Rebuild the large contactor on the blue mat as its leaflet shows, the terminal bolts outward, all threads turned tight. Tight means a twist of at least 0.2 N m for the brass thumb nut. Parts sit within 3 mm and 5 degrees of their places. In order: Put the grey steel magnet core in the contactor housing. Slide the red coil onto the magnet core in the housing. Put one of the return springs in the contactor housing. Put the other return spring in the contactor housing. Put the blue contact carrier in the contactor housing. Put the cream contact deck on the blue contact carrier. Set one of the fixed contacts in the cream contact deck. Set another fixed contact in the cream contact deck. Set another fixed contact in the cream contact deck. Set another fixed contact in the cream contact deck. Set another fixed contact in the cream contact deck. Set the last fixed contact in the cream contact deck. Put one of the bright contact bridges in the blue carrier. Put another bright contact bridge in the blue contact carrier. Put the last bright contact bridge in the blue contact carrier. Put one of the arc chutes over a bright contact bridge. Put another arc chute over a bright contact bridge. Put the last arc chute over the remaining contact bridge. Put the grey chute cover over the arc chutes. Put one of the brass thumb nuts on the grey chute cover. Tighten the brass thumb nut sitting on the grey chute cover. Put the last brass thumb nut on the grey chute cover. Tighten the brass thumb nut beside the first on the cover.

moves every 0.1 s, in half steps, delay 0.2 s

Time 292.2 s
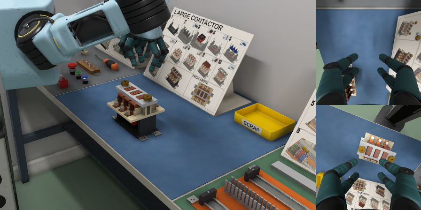C528 R493613531500600500417500556046t519469631i519531631m481530631r481470631e492552454 L482630591500600500580500560045t519531631i519470631m481470631r481530631e426547636

hold
hold
hold
hold
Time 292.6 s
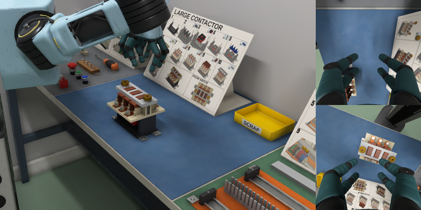C528 R493614530500600500417500556046t519469631i519531631m481530631r481470631e492552454 L482630591500600500580500560045t519531631i519470631m481470631r481530631e426547636

hold
hold
hold
hold
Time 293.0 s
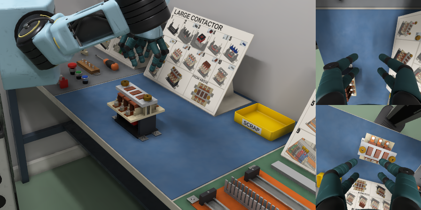C528 R493614531500600500417500556046t519469631i519531631m481530631r481470631e492552454 L482630591500600500580500560045t519531631i519470631m481470631r481530631e426547636

done
